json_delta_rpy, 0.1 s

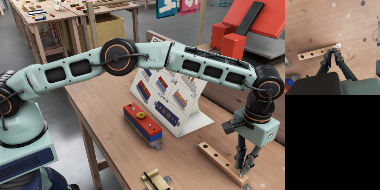R 565 -436 953, 0 0 -100, 0 -100 0, 12. Base. Camera 83 -696 1506, 42 74 -53, 86 -52 -4

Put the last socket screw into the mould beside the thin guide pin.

{"arm": {"position": {"x": 0.3, "y": 0.0, "z": 4.9}, "grip": 0.00}}
